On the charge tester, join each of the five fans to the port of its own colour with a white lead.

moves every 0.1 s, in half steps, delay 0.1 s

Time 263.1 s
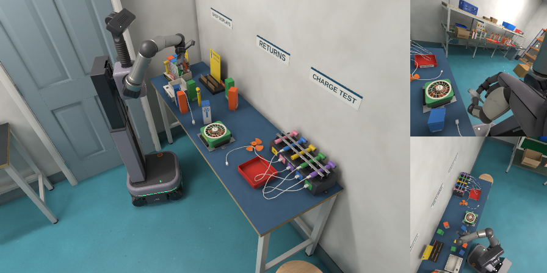C543 R454721628543588480458500409003t515527590i516549592m505538553r492537547e409667598

R510440489497448495500
R510440489499448494500
R510442489499448494500
R510442489499448494500
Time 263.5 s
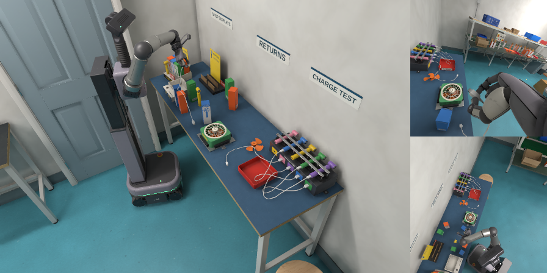C543 R456712627549587493486500401003t515527590i516549592m505538553r492537547e404665590

R510444489499448494500e481508432
R510442489500448496500e485514430
R510442489501448495500
R511442487501448495500
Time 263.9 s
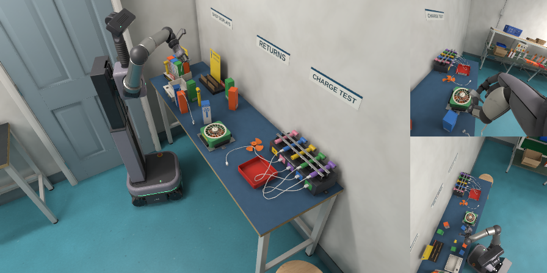C543 R458703625551586507514500401003t515527590i516549592m505538553r492537547e401665580

R511444487501448495500
R510444482500448496500
R509446481501448497500e496536430
R509446476501448497500e506546427
